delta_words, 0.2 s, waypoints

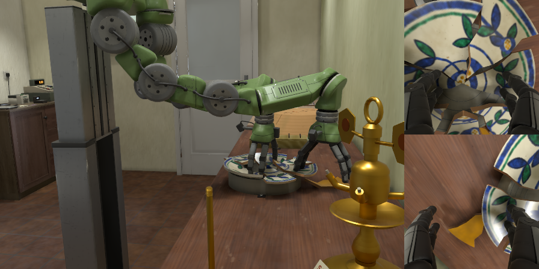R 341 327 1060, -4 100 3, -75 -5 65, 126, tips 19 -73 147, 18 74 146, -18 73 147, -18 -73 147. L 186 339 1180, 0 99 14, 47 -13 88, 114, tips 19 65 147, 18 -65 147, -18 -65 146, -18 65 147. Base. Camera 392, -1 19 98, 100 3 0

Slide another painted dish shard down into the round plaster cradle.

R left 2 down 5 away 2 tipaway 0 close 1i500499501m500500500r500501500 L left 1 down 5 away 1 tipaway 0 open 2t500500500i500499500m500500501r500502500 B500501500
